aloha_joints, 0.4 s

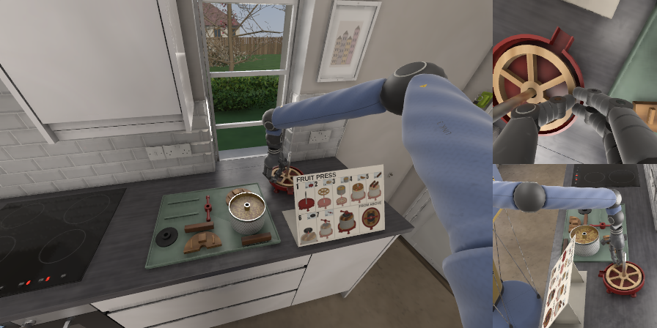R joints 106 21 -125 84 -66 12 33, 899 -169 992, 7 -10 -99, -47 88 -12, 0, tips 0 -11 174, 15 6 175, -15 6 175. Torso joints 793. Base. Camera 147 -7 1625, 81 -1 -58, -1 -100 0
[1.849, 0.372, -2.185, 1.458, -1.144, 0.203, 0.575, 0.00, 0.000, -0.011, 0.174, 0.015, 0.006, 0.175, -0.015, 0.006, 0.175, 0.793, 0.000, 0.000, 0.000]

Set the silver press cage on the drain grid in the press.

[1.849, 0.371, -2.184, 1.456, -1.144, 0.206, 0.571, 0.14, 0.000, -0.022, 0.176, 0.015, 0.022, 0.179, -0.015, 0.022, 0.178, 0.793, 0.000, 0.000, 0.000]
